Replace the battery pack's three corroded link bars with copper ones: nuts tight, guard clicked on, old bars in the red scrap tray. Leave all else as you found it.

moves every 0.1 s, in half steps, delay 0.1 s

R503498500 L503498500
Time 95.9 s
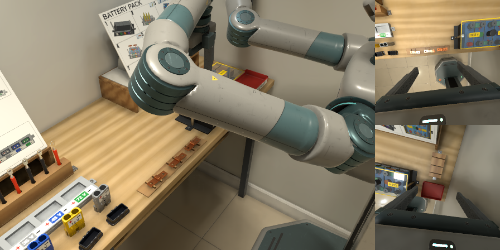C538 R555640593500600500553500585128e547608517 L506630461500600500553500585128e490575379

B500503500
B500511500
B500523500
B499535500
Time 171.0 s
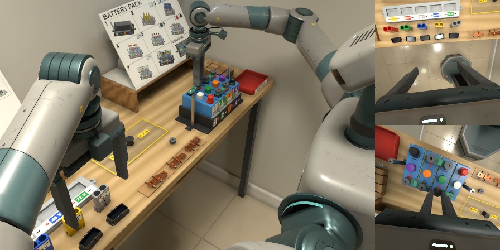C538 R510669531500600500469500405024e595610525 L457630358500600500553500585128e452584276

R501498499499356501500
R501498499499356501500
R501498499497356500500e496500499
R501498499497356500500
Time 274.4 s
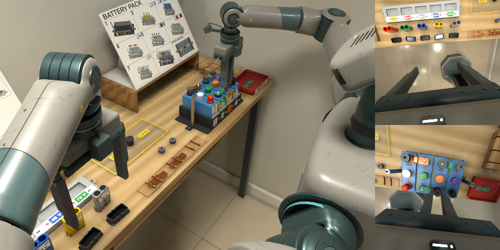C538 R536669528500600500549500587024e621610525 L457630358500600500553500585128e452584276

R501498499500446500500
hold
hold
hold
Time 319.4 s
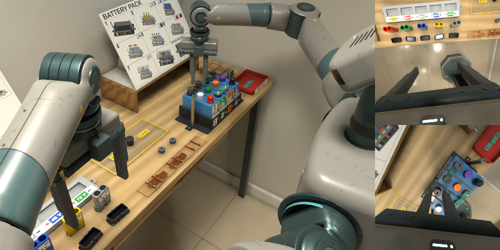C538 R510669531500600500600500496032e596605525 L457630358500600500553500585128e452584276

R501498499500366500500
R501498499500366500500
R500498497501372501500
R501498499500404500500
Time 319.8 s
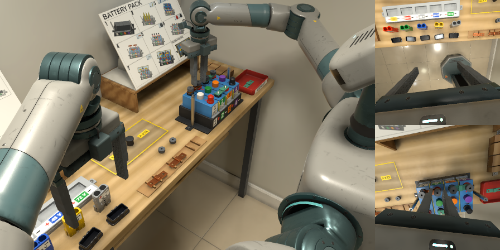C538 R510669531500600500574500567032e596606525 L457630358500600500553500585128e452584276

R501498499500444500469
R501498499500480500500
R501498499500506500500
R501498499500548500500e496494499
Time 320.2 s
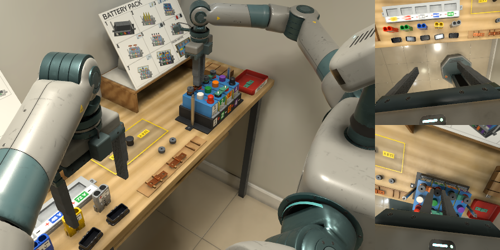C538 R510669531500600500548500588024e595607525 L457630358500600500553500585128e452584276

R501498499500590500500
R501498499500622500500
R501498499501634499500
R501498499501636499500e497488497
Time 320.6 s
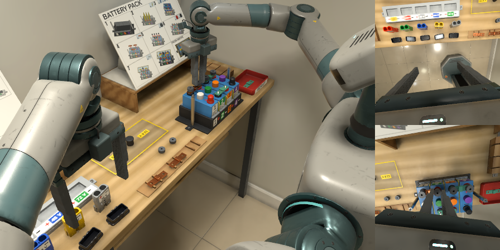C538 R510669531500600500584500554024e596606525 L457630358500600500553500585128e452584276

R501498499501636499500
R501498499501636499500
R501498499501636499500
R501498499501636499500
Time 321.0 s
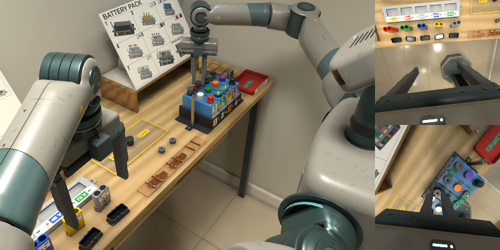C538 R510669531500600500598500478024e596605525 L457630358500600500553500585128e452584276

R501498499500636500500e493494499
R501498499500636500500
R501498499500636500500
R501498499500638500500e494490497
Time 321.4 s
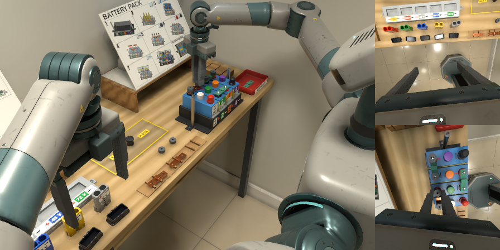C538 R510669531500600500553501415024e596604525 L457630358500600500553500585128e452584276

R501498499500638500500
R503498497500638500500
R503498497500636500500
R503498497500636500500e493492499
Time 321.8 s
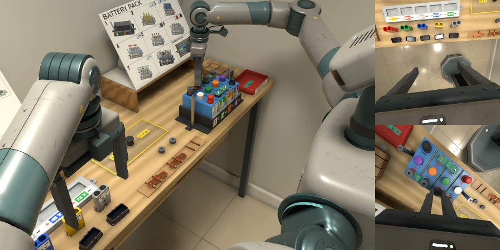C538 R510669531500600500477500403024e596603524 L457630358500600500553500585128e452584276

R503498497499636499500
R503498497499636499500
R503498497499636499500e492490497
R503498497500636500500
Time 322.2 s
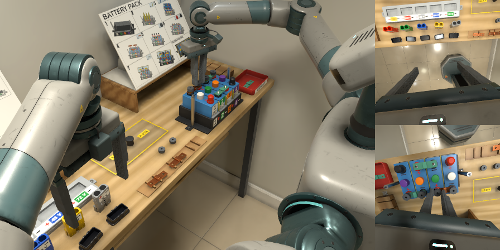C538 R510669531500600500415500448024e596601524 L457630358500600500553500585128e452584276

R503498497501634499500
R503498497501624499500
R503498497501610499500
R503498497499586499500e492492497
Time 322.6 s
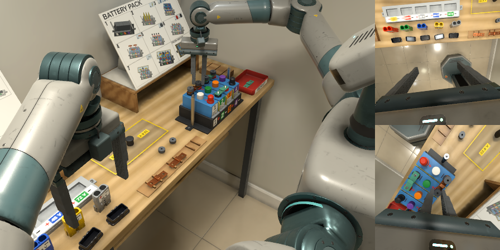C538 R510669531500600500402500520024e596600524 L457630358500600500553500585128e452584276

R503498497499568499500
R503498497499554499500
R503498497499548499500
R503498497499532499500
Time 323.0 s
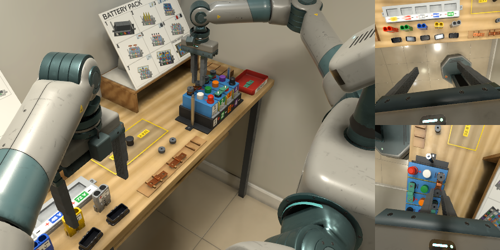C538 R510669531500600500417500556024e596599524 L457630358500600500553500585128e452584276

R503498497499518499500
hold
hold
hold
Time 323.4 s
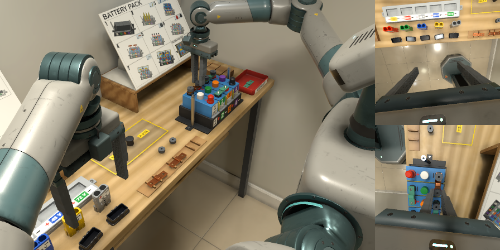C538 R510669531500600500423500564024e596599523 L457630358500600500553500585128e452584276

R501498499499504499510
hold
hold
hold
R501490499500500500500
